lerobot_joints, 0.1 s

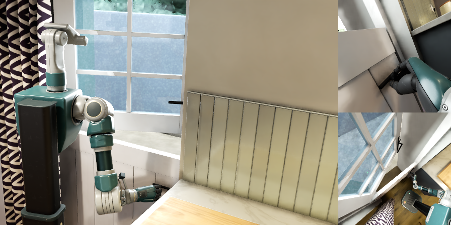R joints -25 15 -11 91 90 64 0, 382 -341 798, 91 -27 -32, -15 -93 33, 1, tips 15 40 124, 20 62 126, 3 51 124, -12 52 122, -27 55 109. Torso joints 779. Camera -1174 -660 1689, 94 16 -29, 19 -98 4
{"j1.pos": -24.6, "j2.pos": 14.9, "j3.pos": -11.0, "j4.pos": 91.1, "j5.pos": 90.1, "j6.pos": 64.3, "j7.pos": -0.2, "grip.pos": 1, "thumb_x.pos": 14.6, "thumb_y.pos": 40.4, "thumb_z.pos": 123.7, "index_x.pos": 20.3, "index_y.pos": 61.5, "index_z.pos": 125.6, "middle_x.pos": 3.1, "middle_y.pos": 51.4, "middle_z.pos": 124.2, "ring_x.pos": -12.5, "ring_y.pos": 52.1, "ring_z.pos": 122.0, "little_x.pos": -27.3, "little_y.pos": 54.6, "little_z.pos": 109.4, "t1.pos": 778.7}

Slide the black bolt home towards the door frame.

{"j1.pos": -26.0, "j2.pos": 16.3, "j3.pos": -9.8, "j4.pos": 91.4, "j5.pos": 90.8, "j6.pos": 63.7, "j7.pos": 1.0, "grip.pos": 0, "thumb_x.pos": 20.2, "thumb_y.pos": 75.4, "thumb_z.pos": 104.0, "index_x.pos": 20.1, "index_y.pos": 38.8, "index_z.pos": 115.7, "middle_x.pos": 4.1, "middle_y.pos": 46.4, "middle_z.pos": 121.6, "ring_x.pos": -12.5, "ring_y.pos": 51.8, "ring_z.pos": 121.9, "little_x.pos": -27.2, "little_y.pos": 54.7, "little_z.pos": 109.4, "t1.pos": 778.8}
